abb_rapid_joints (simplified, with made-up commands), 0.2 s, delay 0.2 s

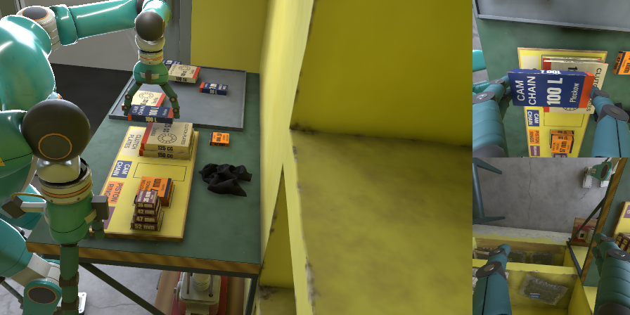R joints 131 127 -90 110 105 -102 -79, 340 -522 164, 0 -1 -100, 0 100 -1, 126, tips 0 -75 146, 12 74 147, -12 74 147. L joints 114 54 -64 119 -79 98 85, 402 67 104, -1 1 -100, 99 -13 -1, 117, tips 0 67 147, 12 -67 148, -12 -67 148. Torso joints 376. Base. Camera 480 -931 654, 14 81 -57, 99 -11 9
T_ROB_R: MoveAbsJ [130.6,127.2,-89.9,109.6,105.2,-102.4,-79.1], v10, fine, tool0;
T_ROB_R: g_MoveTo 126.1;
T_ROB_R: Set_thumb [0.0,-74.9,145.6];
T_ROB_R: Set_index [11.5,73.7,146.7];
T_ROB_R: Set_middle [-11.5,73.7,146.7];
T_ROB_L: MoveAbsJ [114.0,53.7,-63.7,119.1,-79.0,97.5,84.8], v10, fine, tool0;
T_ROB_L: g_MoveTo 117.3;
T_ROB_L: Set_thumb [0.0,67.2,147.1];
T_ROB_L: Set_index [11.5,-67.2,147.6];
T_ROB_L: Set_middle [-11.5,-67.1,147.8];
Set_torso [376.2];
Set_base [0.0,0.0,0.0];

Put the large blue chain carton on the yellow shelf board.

T_ROB_R: MoveAbsJ [130.6,127.3,-89.9,109.6,105.3,-102.4,-79.1], v10, fine, tool0;
T_ROB_R: Set_index [11.5,73.6,146.8];
T_ROB_R: Set_middle [-11.5,73.6,146.8];
T_ROB_L: MoveAbsJ [118.5,36.2,-67.0,103.1,-82.8,97.2,86.5], v400, fine, tool0;
T_ROB_L: g_MoveTo 102.5;
T_ROB_L: Set_thumb [0.0,50.2,150.3];
T_ROB_L: Set_index [11.5,-53.9,150.4];
T_ROB_L: Set_middle [-11.5,-53.8,150.6];
Set_base [0.1,0.2,0.0];
